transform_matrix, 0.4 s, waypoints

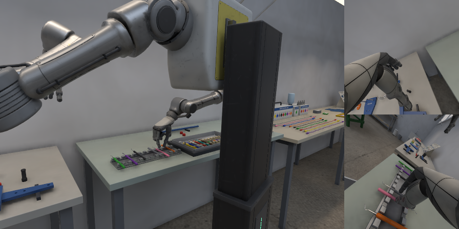R 357 -100 909, 1 7 -100, 25 97 7, 4, tips 16 36 134, 17 65 136, 7 47 80, -11 43 71. L 501 338 1174, 0 0 -100, -100 0 0, 104, tips 9 10 133, 25 -112 135, 6 -113 135, -11 -113 131. Base. Camera -341 658 1261, 63 -75 -18, -77 -64 2
right matrix: -0.969 0.246 0.012 0.357 0.246 0.967 0.067 -0.100 0.005 0.068 -0.998 0.909; gripper: 0.004; thumb: 0.016 0.036 0.134; index: 0.017 0.065 0.136; middle: 0.007 0.047 0.080; ring: -0.011 0.043 0.071
left matrix: 0.000 -1.000 -0.003 0.501 -1.000 0.000 -0.001 0.338 0.001 0.003 -1.000 1.174; gripper: 0.104; thumb: 0.009 0.010 0.133; index: 0.025 -0.112 0.135; middle: 0.006 -0.113 0.135; ring: -0.011 -0.113 0.131
base: 0.000 0.000 0.000

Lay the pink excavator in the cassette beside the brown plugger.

right matrix: -0.969 0.246 0.016 0.356 0.246 0.967 0.071 -0.104 0.002 0.073 -0.997 0.876; gripper: 0.006; thumb: 0.016 0.035 0.135; index: 0.017 0.065 0.135
left matrix: 0.000 -1.000 -0.001 0.501 -1.000 0.000 -0.001 0.337 0.001 0.001 -1.000 1.174
